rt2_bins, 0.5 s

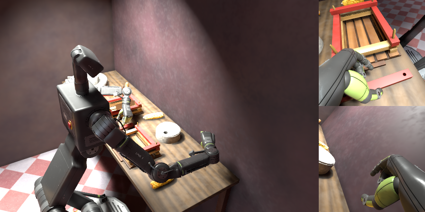R 606 -270 180, 42 54 -73, 34 65 68, 30, tips 15 16 124, 15 78 126, 6 43 74, -10 41 66, -22 39 60. L 333 262 63, -49 6 -87, -5 99 10, 30, tips 15 -16 125, 15 -78 126, 6 -43 74, -10 -40 66, -22 -39 60. Base. Camera -307 -1127 1175, 48 69 -53, 84 -54 5

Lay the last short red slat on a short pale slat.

0 128 128 128 128 128 128 175 128 128 128 128 128 128 128 128 128 128 128 128 128 128 128 128 128 105 128 128 126 176 128 128 128 128 128 128 128 128 128 128 128 128 128 128 128 128 128 128
